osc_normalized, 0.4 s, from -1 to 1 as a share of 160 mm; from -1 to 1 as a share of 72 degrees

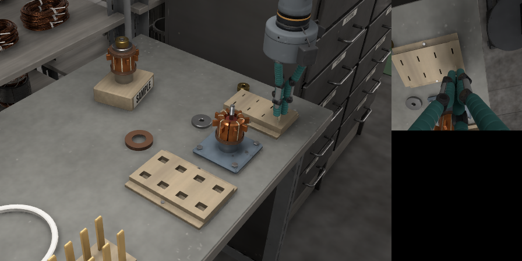R 506 -13 59, -3 0 -100, -91 -41 2, 4. Camera 247 849 689, 37 -69 -62, -86 -50 4

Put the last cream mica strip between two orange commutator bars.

[0.000, -0.001, 0.025, 0.000, 0.000, 0.000, 1.00]
